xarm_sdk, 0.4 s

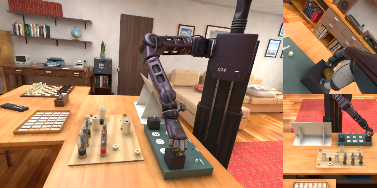R 496 -126 909, 0 0 -100, 68 74 1, 29, tips 13 18 105, 20 60 105, 6 60 105, -8 34 55, -18 33 50. Base. Camera 1006 -31 1259, -85 -44 -28, -48 87 8
arm.set_servo_cartesian([496.4, -126.3, 908.6, 179.7, 0.0, 137.3])
arm.set_gripper_position(306)
arm.move_thumb(12.8, 18.4, 104.5)
arm.move_index(20.1, 60.3, 105.1)
arm.move_middle(5.5, 59.6, 105.3)
arm.move_ring(-8.2, 33.8, 55.4)
arm.move_little(-17.9, 32.8, 50.2)
base.move(0.0, 0.0, 0.0)

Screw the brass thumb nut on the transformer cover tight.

arm.set_servo_cartesian([495.9, -125.6, 909.6, 179.6, 0.0, 158.8])
arm.set_gripper_position(305)
arm.move_thumb(12.9, 18.5, 104.5)
arm.move_index(20.1, 60.6, 104.9)
arm.move_middle(5.5, 60.5, 105.8)
arm.move_ring(-8.2, 33.8, 55.1)
arm.move_little(-17.9, 32.9, 49.7)
